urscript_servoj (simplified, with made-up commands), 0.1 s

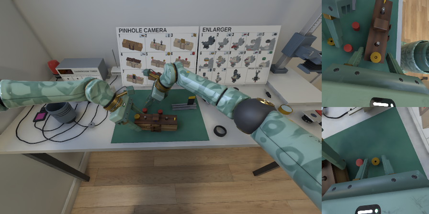R joints 83 3 -74 54 -116 74 -62, 627 82 24, 6 54 -84, 100 -10 1, 37. L joints 101 46 -108 105 -82 49 -60, 501 103 36, -2 -61 -79, -100 2 1, 66. Torso joints 207. Base. Head 2 49. Camera 204 3 474, 65 2 -76, 4 -100 0
right: servoj([1.4527, 0.0470, -1.2866, 0.9408, -2.0198, 1.2953, -1.0857])
right: rq_move(170)
left: servoj([1.7636, 0.8110, -1.8820, 1.8275, -1.4268, 0.8469, -1.0535])
left: rq_move(101)
set_torso([0.207])
set_base([0.000, 0.000, 0.0000])
set_head([0.0361, 0.8558])

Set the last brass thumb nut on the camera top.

right: servoj([1.4462, 0.0471, -1.2882, 0.9436, -2.0247, 1.2864, -1.0734])
set_base([0.000, 0.000, -0.0001])
